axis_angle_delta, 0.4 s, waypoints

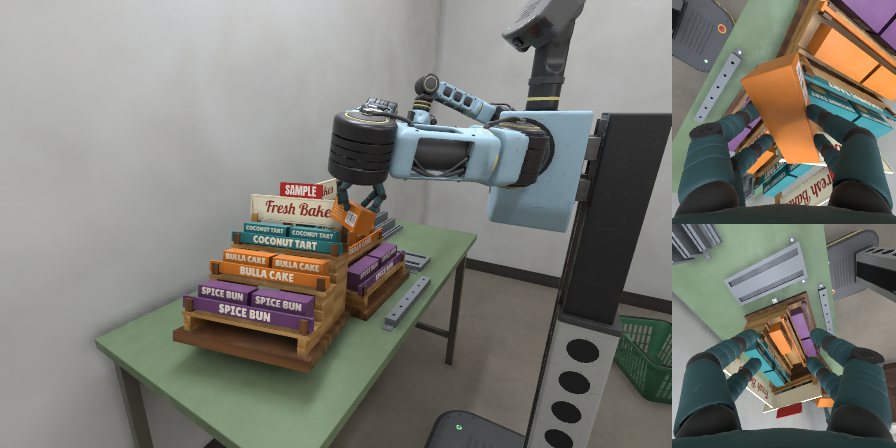R 442 -273 414, 9 22 -97, -93 37 0, 54, tips 18 -35 131, 19 35 131, -19 34 131, -19 -35 131. L 404 177 317, 23 2 -97, 75 63 19, 45, tips 19 29 130, 19 -31 132, -19 -20 130, -19 42 131. Base. Camera 5 895 532, 52 -80 -31, -84 -54 0

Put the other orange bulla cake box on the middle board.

right position: 0.2 -0.4 -0.2; rotation: 0.92 0.40 -0.05 0.3; gripper: 5.4; thumb: 0.0 0.0 0.0; index: 0.0 0.0 0.0; middle: 0.0 0.0 0.0; ring: 0.0 0.0 0.0
left position: 7.7 -8.4 -4.3; rotation: 0.21 -0.06 -0.98 30.0; gripper: 2.7; thumb: -0.1 -0.9 -0.1; index: 0.0 1.7 -0.4; middle: 0.0 0.4 -0.2; ring: 0.0 -2.7 -0.4
base: 0.0 0.0 0.0
